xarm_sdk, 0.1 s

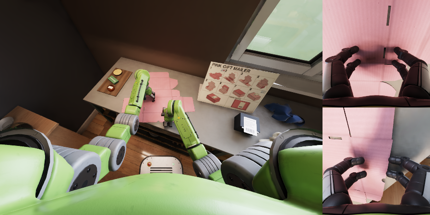R 420 -35 7, 18 15 -97, -98 -5 -19, 49, tips 18 -31 130, 18 33 131, -18 30 131, -18 -31 131. L 590 115 17, 1 0 -100, -2 100 0, 80, tips 18 48 146, 18 -48 146, -18 -48 147, -18 49 146. Base. Head 0 60. Camera 90 -1 742, 50 0 -86, 0 -100 0
right.set_servo_cartesian([420.4, -34.8, 7.0, -168.8, 8.0, -85.4])
right.set_gripper_position(327)
right.move_thumb(18.4, -31.4, 130.4)
right.move_index(18.4, 33.2, 130.6)
right.move_middle(-18.4, 30.5, 130.8)
right.move_ring(-18.4, -30.6, 130.7)
left.set_servo_cartesian([589.6, 115.3, 17.2, -179.7, 0.8, -179.1])
left.set_gripper_position(539)
left.move_thumb(18.4, 48.1, 146.5)
left.move_index(18.4, -47.9, 146.3)
left.move_middle(-18.4, -47.9, 146.7)
left.move_ring(-18.4, 48.8, 146.4)
base.move(0.0, 0.0, 0.0)
head.move(0.1, 60.1)

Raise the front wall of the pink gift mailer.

right.set_servo_cartesian([421.4, -30.2, 6.4, -168.5, 6.3, -77.6])
right.set_gripper_position(313)
right.move_thumb(18.4, -30.9, 130.0)
right.move_index(18.4, 31.2, 130.1)
right.move_middle(-18.4, 26.3, 129.5)
right.move_ring(-18.4, -30.9, 130.1)
left.set_servo_cartesian([585.3, 115.9, -4.2, -179.9, -0.3, -178.8])
left.set_gripper_position(537)
left.move_thumb(18.4, 48.2, 147.2)
left.move_index(18.4, -47.4, 148.0)
left.move_middle(-18.4, -48.2, 146.9)
left.move_ring(-18.4, 44.4, 148.4)
base.move(0.1, 0.1, 0.0)
